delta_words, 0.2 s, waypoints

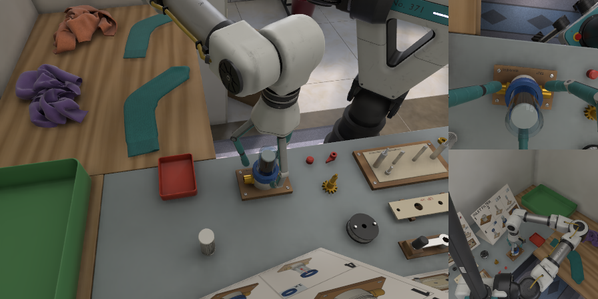R 86 522 351, 0 100 0, 97 0 -25, 73, tips 0 -43 200, 37 21 199, -37 22 199. Camera 593, -1 80 61, 100 1 0

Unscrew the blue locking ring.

R down 12 tipaway 0 close 1t500500500i500500500m500500500
